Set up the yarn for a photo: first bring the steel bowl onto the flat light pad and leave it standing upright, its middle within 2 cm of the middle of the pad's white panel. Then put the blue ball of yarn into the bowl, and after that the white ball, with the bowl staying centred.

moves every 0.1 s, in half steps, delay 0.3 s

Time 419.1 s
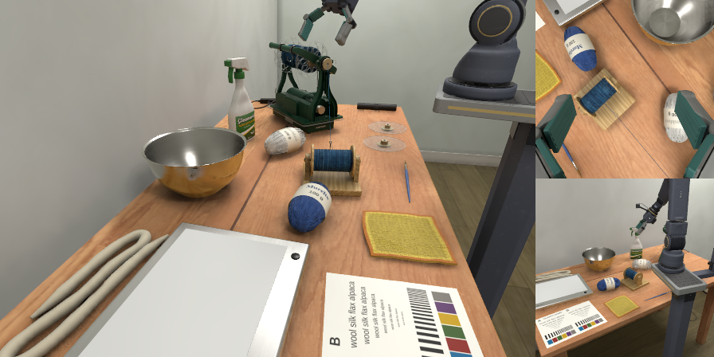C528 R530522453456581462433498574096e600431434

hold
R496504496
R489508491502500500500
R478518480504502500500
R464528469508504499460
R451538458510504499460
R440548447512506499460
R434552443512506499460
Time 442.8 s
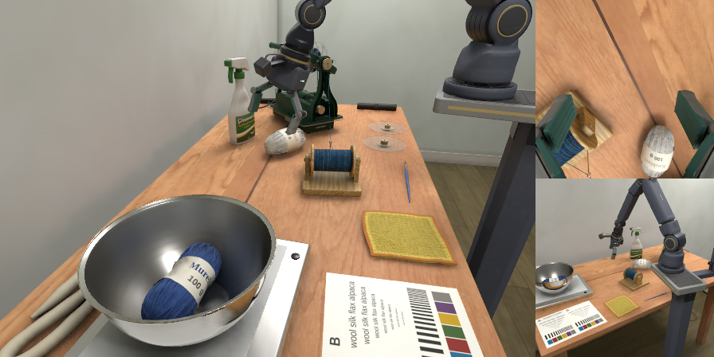C528 R503561429467594503425472559096e564445426

R534508601502510498500
R536510601502510498500
R536508603504510498500
R532510601504510498500
R528524599502510498500e513522567
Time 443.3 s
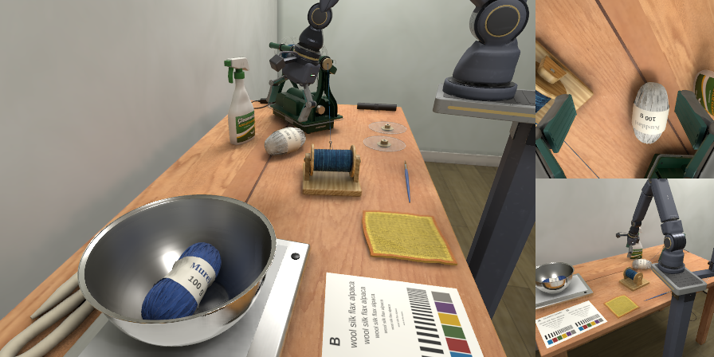C528 R512563457468595508431472566096e567445443

R519538588502508498500e501534566
R503552560502508498500
R491560533
R489548515502502500500
R492530505
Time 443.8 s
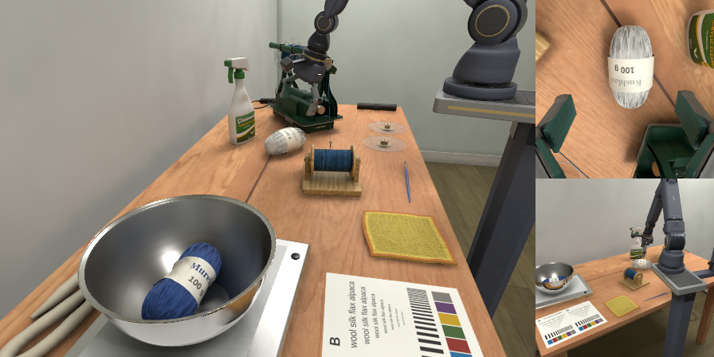C528 R521569485471595512437471572096e571450462

R494514500
hold
hold
hold
R498506502
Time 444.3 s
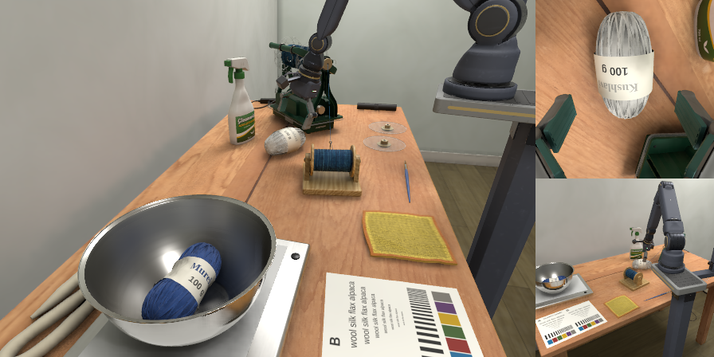C528 R519580489471595513438471573096e564459466

R496516504
R494530506
R493542507500498500500
R491546507
R487546509
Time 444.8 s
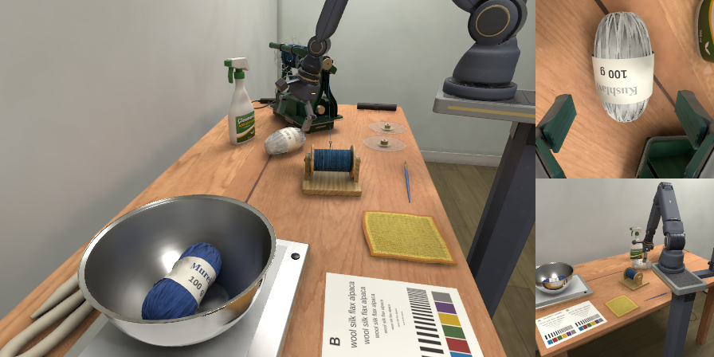C528 R518582490471595514438471573096e563460467

R487544507
R490540505500500500460
R492530503500500500460
R494520504500500500460
R496508502
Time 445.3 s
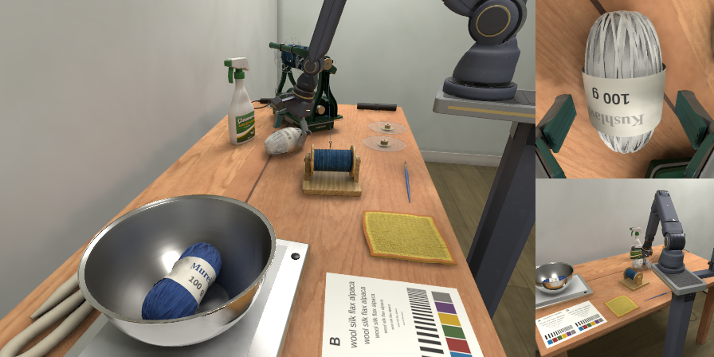C528 R515595492471595513437471572096e557471471

R498502500500500500460
R500500500500500500460
R500500500500500500465
hold
hold
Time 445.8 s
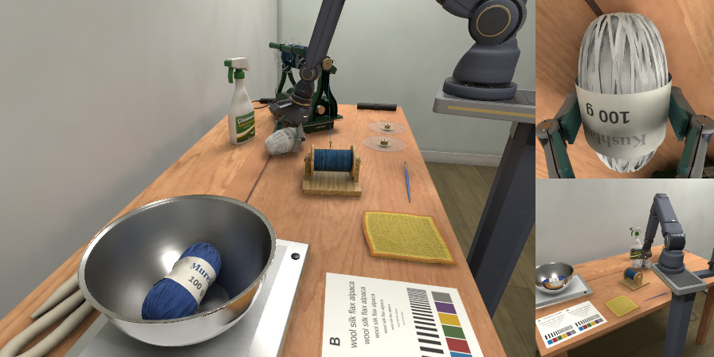C528 R514599493471595513437471572074e555475472

hold
hold
hold
R500492500
R500480498
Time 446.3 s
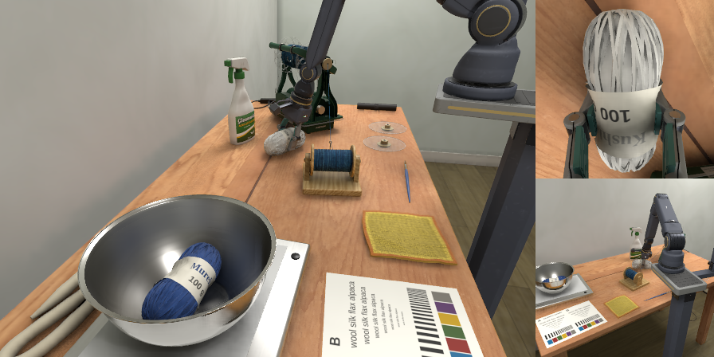C528 R514598493471595513437471572044e555475472

R498464496
R495448492
R491440485
R489444481
R493460483
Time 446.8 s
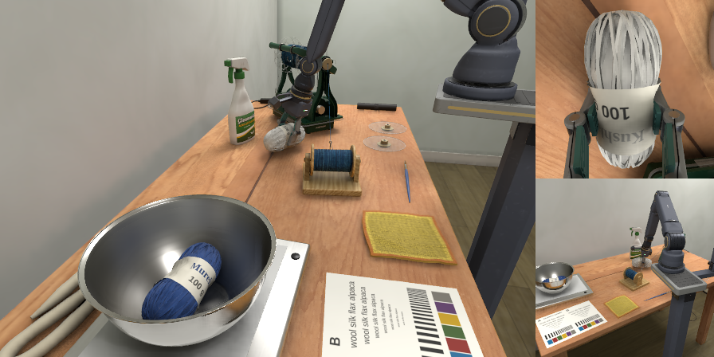C528 R513592492471595513437471572044e556471471

R495476492
R496488496
hold
hold
hold
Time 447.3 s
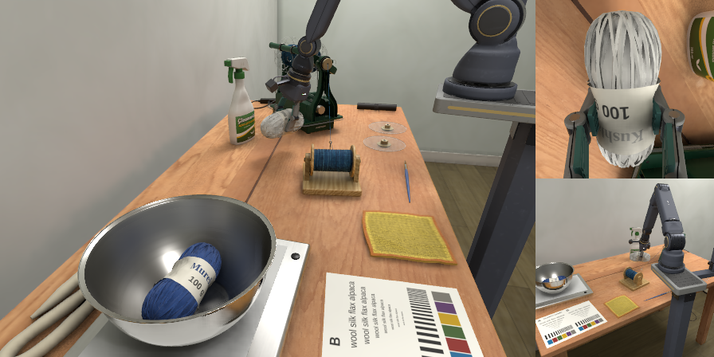C528 R511581488471595513437471572044e560462465

R499498492
R496496478500498500500
R492490455498496500500
R487484437498496500500
R484480419498496500500
R482478404496494500500
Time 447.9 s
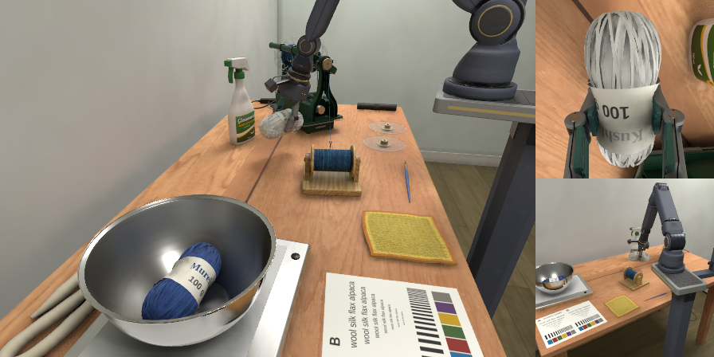C528 R511581484471595513437471572044e559461463

R480478398496492500500
R480478396496492500500
R480478396496494500500
R482478398496494500500
R480476396496492500500e505486442
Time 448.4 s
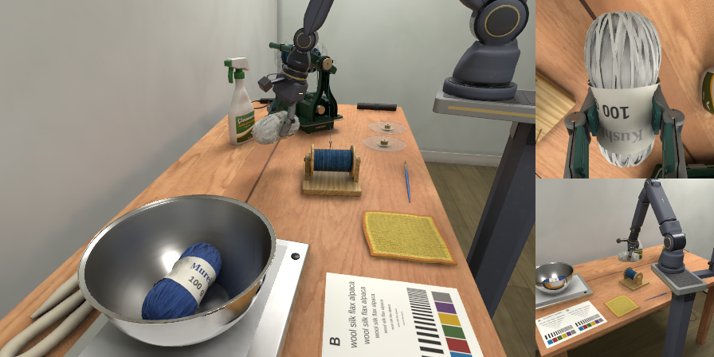C528 R506575459471595508432473569044e556455447

R480478396496492500500
R480476398496492500500
R482476398496492500500
R480478396496494500500
R480478398496494500500
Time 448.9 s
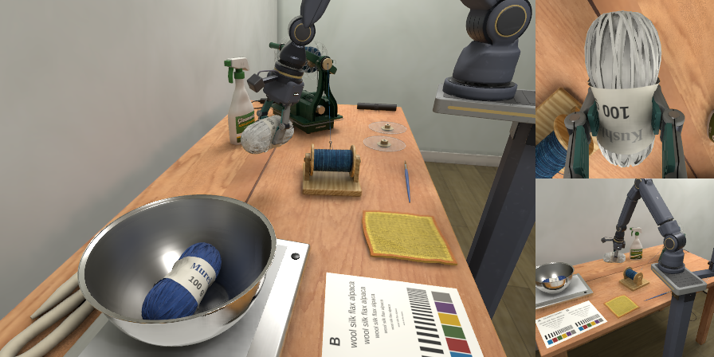C528 R500568430471596503428476565044e556451428

R480476398496492500500
R480476398496492500500
R480478396494492500500e503508464
R480478396496492500500e501510466
R480476396496494500500
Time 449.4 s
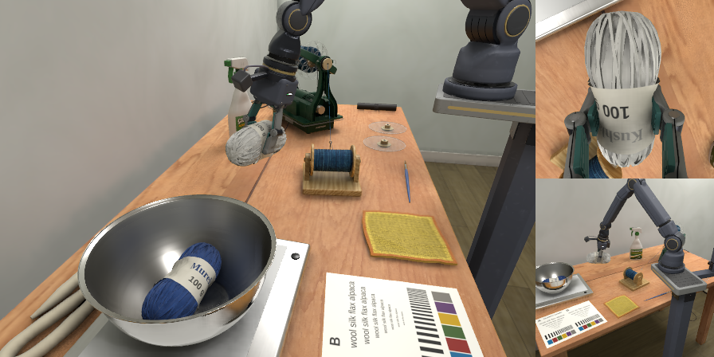C528 R495562402471596498424478561044e559450412

R482476398496494500500
R482478398496492500500
R480478398496492502500
R480480398494492502500e488530469
R480484398494492500500e480538472
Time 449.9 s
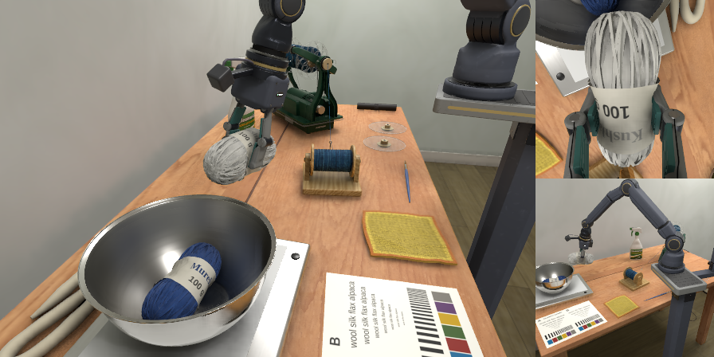C528 R489555373472596493420481556044e559454400

R480502398496492500500e472552470
R480524402496492500500e467566467
R480554422494494502500e469574465
R483578442496494502500e472578468
R487592465496494502500
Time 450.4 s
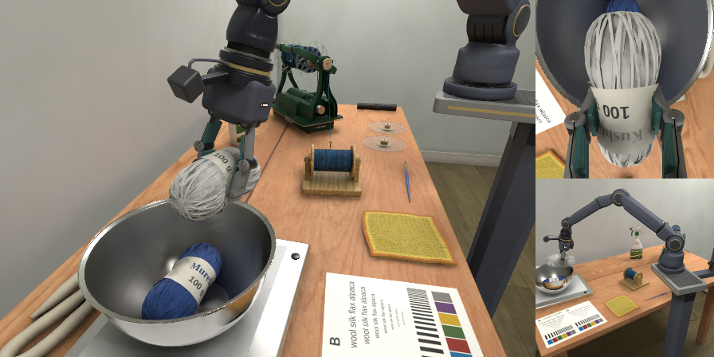C528 R483553344474596488415483550044e555464390

R491594485
R494580496498498500500
R496562500498498500526
R496542502
R498526500
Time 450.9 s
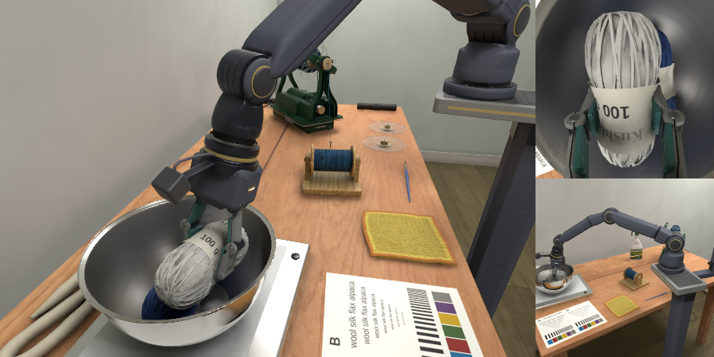C528 R480576333474595484413484547044e547485382

R498514500
hold
hold
hold
hold
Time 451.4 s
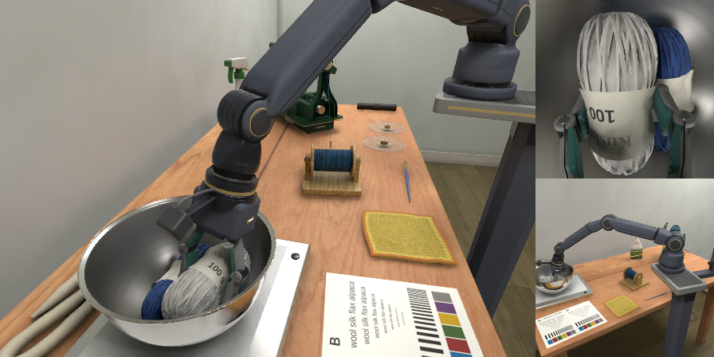C528 R479584332474595483413485547061e545493381

hold
hold
R502488502
R506476502
R508456503
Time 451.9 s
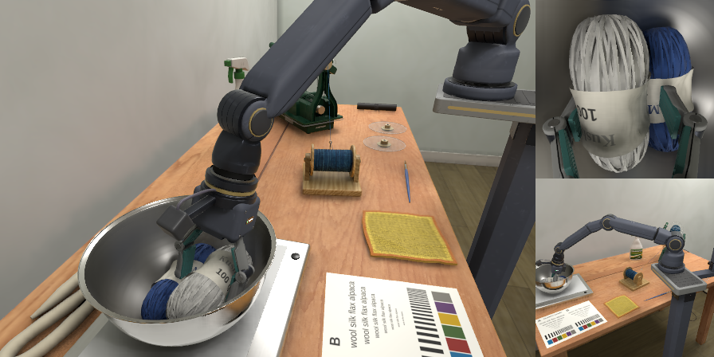C528 R479584332474595483413485547070e545493381

R514436503
R520416506
R523404510500500500526
R529402516e528420528
R532406521e525426540
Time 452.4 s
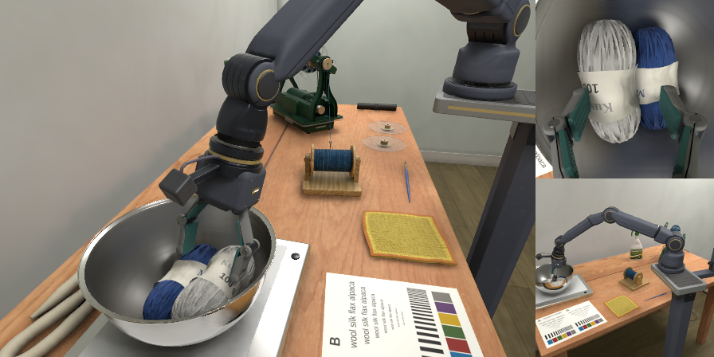C528 R482572333474595483413484547070e547484383

R528418520e525440536
R523432518
R515454511
R509472507
R506488504
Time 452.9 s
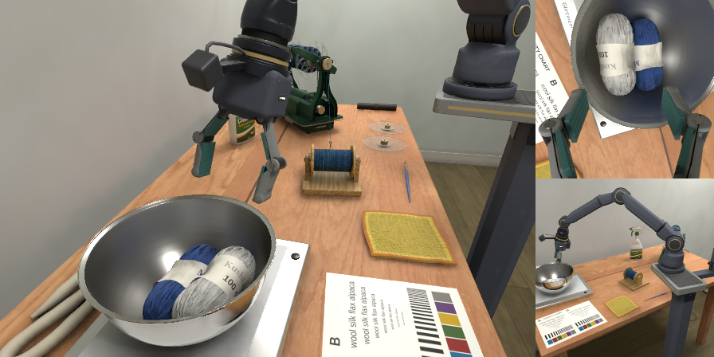C528 R489547338473595483413484547077e555463391

hold
hold
hold
hold
hold
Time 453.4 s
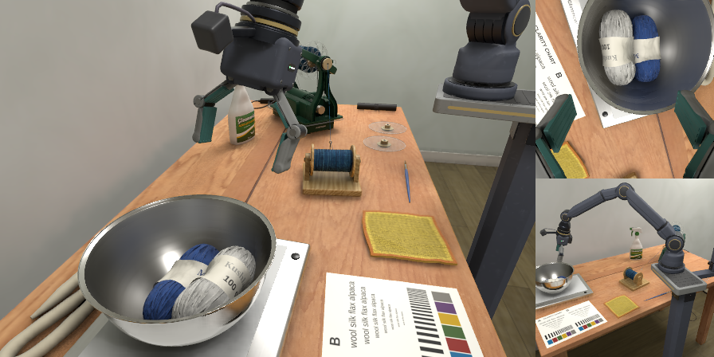C528 R491541339474595483413484547096e559458393

hold
hold
hold
hold
hold
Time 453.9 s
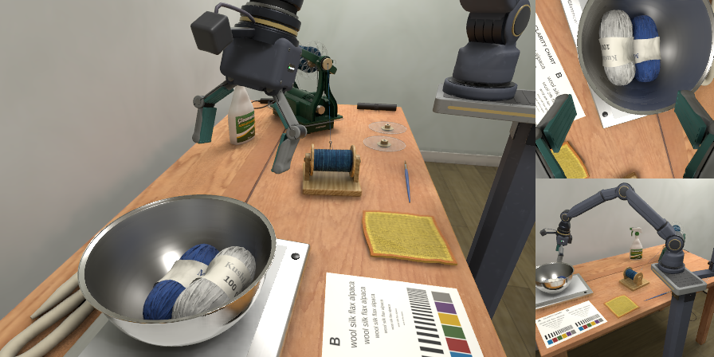C528 R491541339474595483413484547096e559458393

done
